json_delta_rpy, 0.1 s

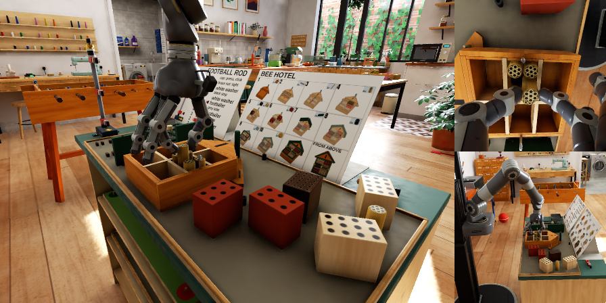R 489 104 127, -7 1 -100, -99 11 7, 21, tips 0 -23 175, 30 95 176, 0 22 177, -30 95 176. Camera 186 -328 309, 67 65 -36, 69 -72 0

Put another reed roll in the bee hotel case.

{"arm": {"position": {"x": -0.5, "y": -0.1, "z": -7.6}, "grip": 0.04}}
